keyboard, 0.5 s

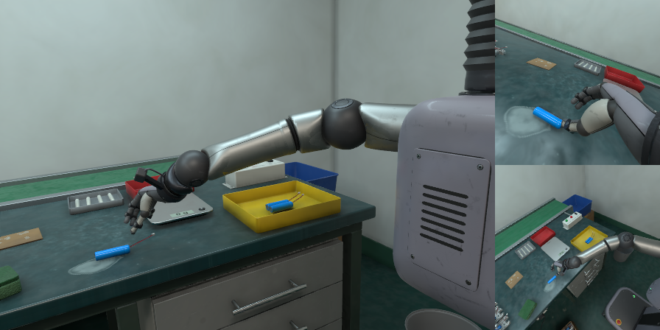R -259 280 697, -55 82 -18, -45 -11 89, 30, tips 13 18 105, 20 60 105, 6 60 105, -8 34 55. Camera 343, -1 23 97, 100 5 0

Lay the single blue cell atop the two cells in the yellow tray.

> a13 f20 s9 e1
